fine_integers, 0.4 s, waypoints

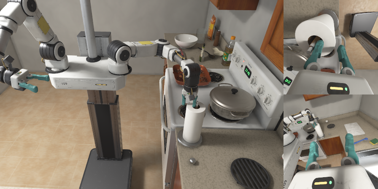R 431 -64 1415, 7 98 -19, 100 -6 8, 72. L 207 555 1165, 2 5 -100, -34 -94 -6, 37. Camera 1064 344 1838, -81 -4 -59, -5 100 0
43138,-6450,141547,-13704,-13775,-12146,7200,20721,55484,116479,-30403,5308,-130,3726

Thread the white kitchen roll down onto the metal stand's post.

43151,-6551,141556,-13694,-13767,-12157,7200,24940,55920,121869,-30550,2318,-885,3767
